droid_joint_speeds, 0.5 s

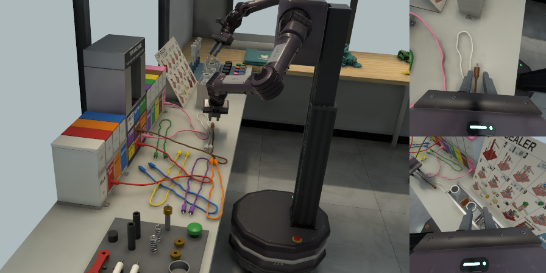R joints 49 100 -65 122 -35 15 68, 442 -301 1015, 43 51 -74, 76 -64 0, 24. L joints 27 58 -60 110 -47 -10 36, 375 106 823, 10 -57 -82, -99 -15 -1, 24. Torso joints 783. Base. Camera 197 1941 1620, 11 -89 -44, -99 -14 5

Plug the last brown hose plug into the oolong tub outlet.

[0.00, 0.00, 0.00, 0.00, 0.00, 0.00, 0.00, 0.78, -0.05, -0.10, -0.05, -0.17, 0.08, 0.01, -0.12, 0.78, 0.000, -0.001, 0.000, 0.000]
